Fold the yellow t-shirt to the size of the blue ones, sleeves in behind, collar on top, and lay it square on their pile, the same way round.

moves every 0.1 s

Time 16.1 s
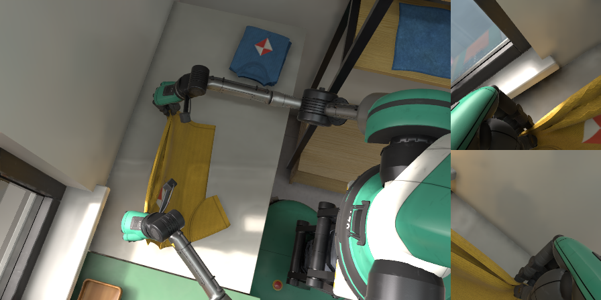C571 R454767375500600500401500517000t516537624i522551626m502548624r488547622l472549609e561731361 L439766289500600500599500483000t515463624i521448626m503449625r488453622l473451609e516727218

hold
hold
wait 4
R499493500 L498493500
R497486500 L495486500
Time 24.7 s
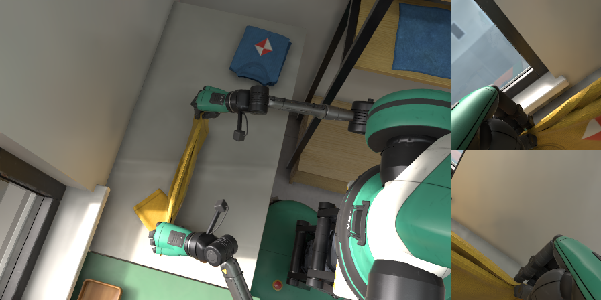C571 R480755366467594509409466524000t516537624i522551626m502548624r488547622l472549609e599742357 L457755281467594509591534476000t515462624i521447626m503449625r488453622l473451609e531733194

L503503499
hold
hold
hold
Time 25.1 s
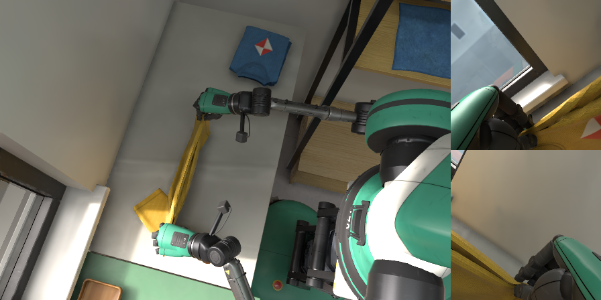C571 R480756366467594509409466524000t516537624i522551626m502548624r488547622l472549609e601743357 L458756281467594509591534476000t515462624i521447626m503449625r488453622l473451609e532733193

hold
hold
hold
hold
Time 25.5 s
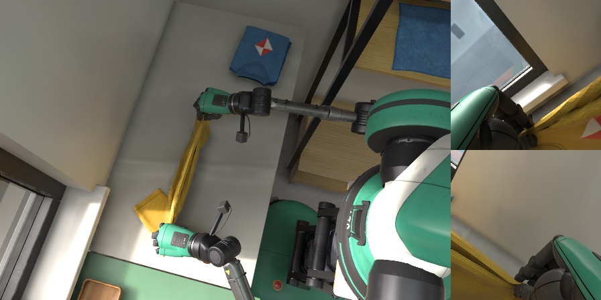C571 R481756365467594509409466524000t516537624i522551626m502548624r488547622l472549609e600743357 L458756281467594509591534476000t515462624i521447626m503449625r488453622l473451609e532733193

hold
hold
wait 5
R501500500 L501500499
R504503499 L504503498
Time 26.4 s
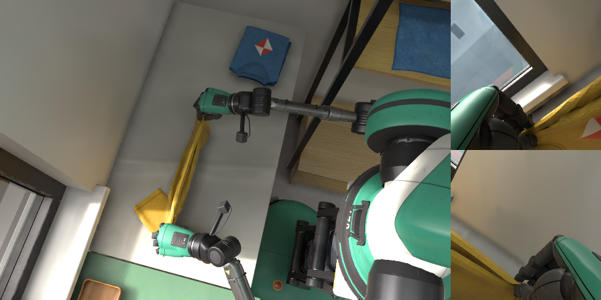C571 R481756365467594509409466524000t516537624i522551626m502548624r488547622l472549609e601743357 L458756281467594509591534476000t515462624i521447626m503449625r488453622l473451609e532733193

R508505498500500501500 L508506498
R511507497 L511507497500500501500
R512508497501500501500 L512507497
R513509497501500501500 L513509497501500501500
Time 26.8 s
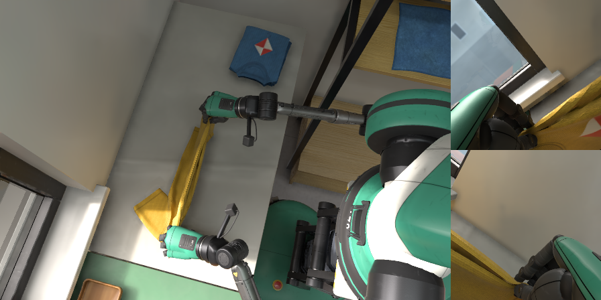C571 R485760364466593509410464524000t516537624i522551626m502548624r488547622l472549609e606743355 L463760280466594509591535476000t515462624i521447626m503449625r488453622l473451609e535734191

R514510497500500501500 L513510496501500502500
R514511497500500502500 L514511496
R515511497 L515511496500500501500
R516512496501500501500 L515512496500500501500
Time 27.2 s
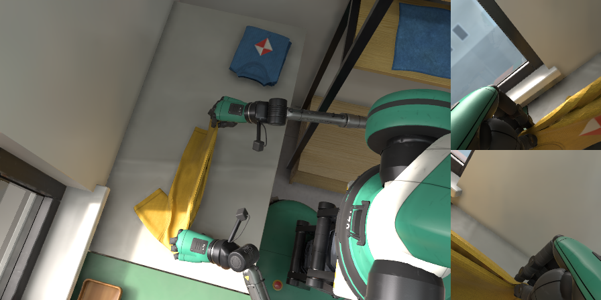C571 R492764363464593509410463524000t516537624i522551626m502548624r488547622l472549609e614742352 L469764278464593510590537476000t515462624i521447626m503449625r488453622l473451609e540735188

R516513496501500501500 L516512496500500502500
R516513496501500502500e520495494 L517513496
R517513496 L517513495500500502500
R518514496500500501500 L517513495501500502500
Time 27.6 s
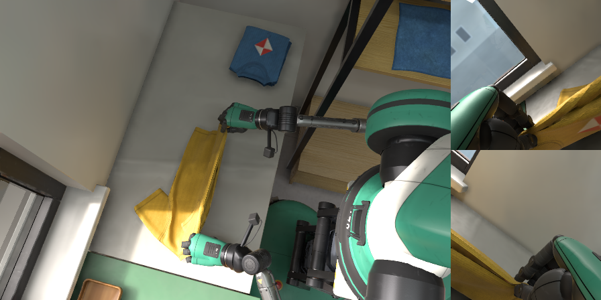C571 R499770361462592510411460524000t516537624i522551626m502548624r488547622l472549609e623740349 L476770276461592510589540477000t515462624i521447626m503449625r488453622l473451609e546736185

R518514496500500502500 L517514496501500502500
R518514495501500502500 L517515496
R517515495501500502500 L518515495500500502500e510498493
R517515496501500502500 L518515495500500502500
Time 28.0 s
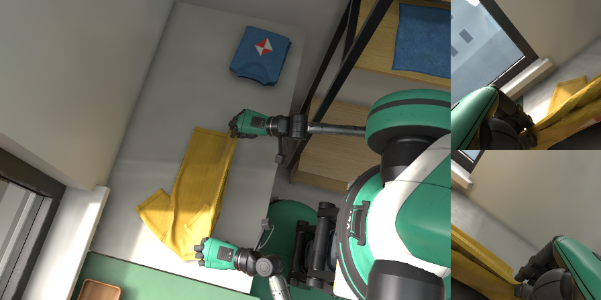C571 R506777359459590511413457523000t516537624i522551626m502548624r488547622l472549609e631738343 L484776274458590511587543477000t515462624i521447626m503449625r488453622l473451609e552736182

R518515496500500502500 L517515495501500502500
R518515496500500502500 L517515495501500502500
R517515496501500502500 L517515496
R516515496501500502500 L517515496500500502500
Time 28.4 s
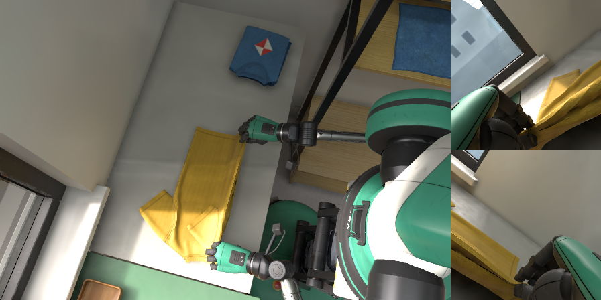C571 R514783357456589512414454523000t516538624i522552626m502548624r488547622l472549609e638735337 L491783272456589512586545477000t515462624i521447626m503449625r488453622l473451609e557736180

R516515496 L516515496
R516516497500500502500 L515515496501500502500
R515515497501500502500 L515515496501500502500
R514514497501500502500 L514513496500500502500
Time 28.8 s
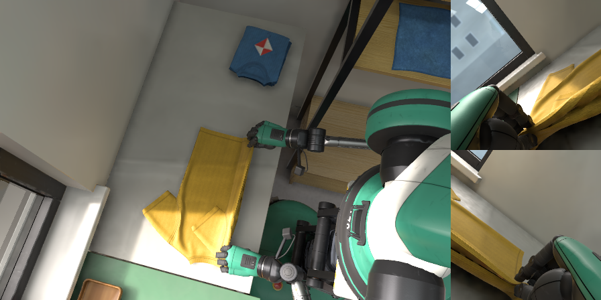C571 R520790355453587513415452522000t516538624i522552626m502548624r488547622l472549609e642733331 L498790270453588513585548478000t515462624i521447626m503449625r488453622l473451609e562736179

R515513497 L514513496500500502500
R514511497500500501500 L513511497
R514510497500500502500 L513510497500500501500
R513509497 L513509496
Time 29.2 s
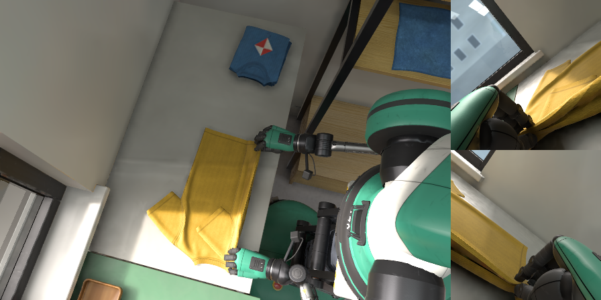C571 R526795353451586513417449522000t516538624i522552626m502548624r488547622l472549609e644731327 L503794269451586513583550478000t516462624i522446626m503449626r488453622l473451609e565736178

R513508497 L513508496500500501500
R511506497501500501500 L511507496
R510505498 L510505497
R506504499 L506503499
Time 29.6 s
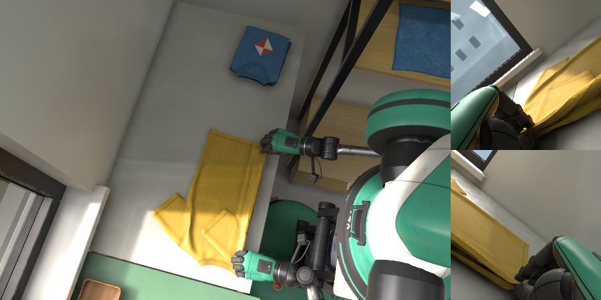C571 R531797352450586513417448522000t516538624i522552626m502548624r488547622l472549609e646729324 L508797267451586513583551478000t516462624i522446626m503449626r488453622l473451609e568736178

R502502500 L502501500e497500499
hold
R500500500
hold
hold
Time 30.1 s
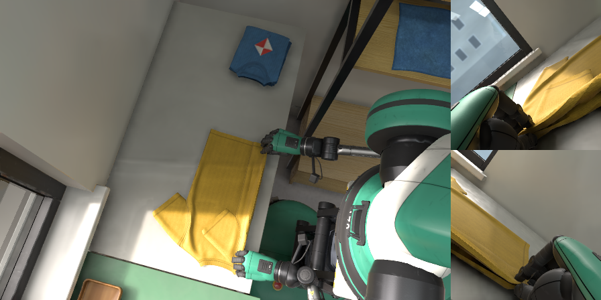C571 R531797352450586513417448522000t516538624i522552626m502548624r488547622l472549609e647729324 L508797268451586513583551478000t516461624i522446626m503449625r488453622l473451609e567736177

hold
hold
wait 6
R500499500t506543475i496473486m503491495r500501500l500502500 L500498500t506459475i497526487m502512494r500499500l499499500
R500497500t503525488i498490495m502501498r499508501l498508501 L500497500t503476488i499511494m502501497r499491501l499494500
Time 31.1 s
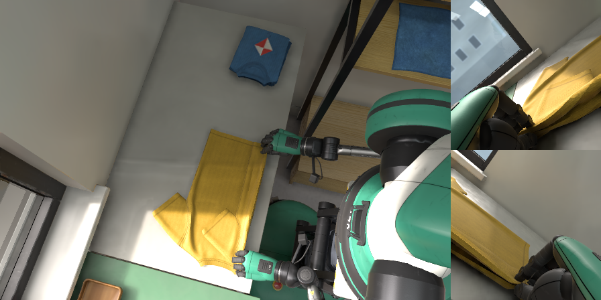C571 R531797352450586513417448522000t516538624i522552626m503549625r488547622l472549609e647728324 L508797268451586513583551478000t516461624i522446627m502449625r488452622l473451609e567736177

R500496499t500497498i499511500m500518501r499517501l498518501 L500496499t500504499i499489500m502485500r499481501l498481501
R500495499t499482500i499520500m500523501r499524500l500523500 L500495499t499520500i499481499m501479500r500477500l500475500
R501495499t499477501i500521499m500520500r501519500 L501496500t498524501i499480499m501482500r501485499
R501495500i500514499m501511500r501511499l502509499 L501497500t499518501i500488499m501489500r501490499l501490499
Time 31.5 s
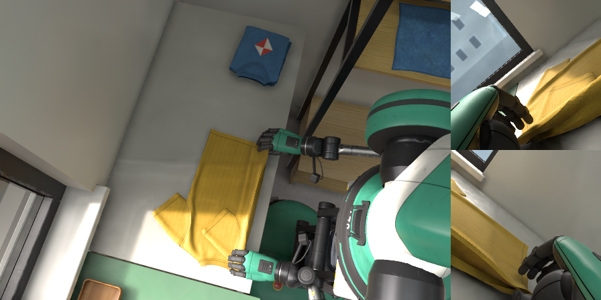C571 R531795352450586513417449522031t515524624i521570626m504571625r487571623l471572610e648728323 L508795267451586513583551478032t515476624i521429626m503429625r487430622l472427610e567735177

Rt500494500i500504499m500504500l501505500 L501497500t500506500i500497499m501496500l501496499
Rl501503500 Lt500500501i500501500m500499500
Rt500501500 Lt500499500
Rm500499500 Lt500499500
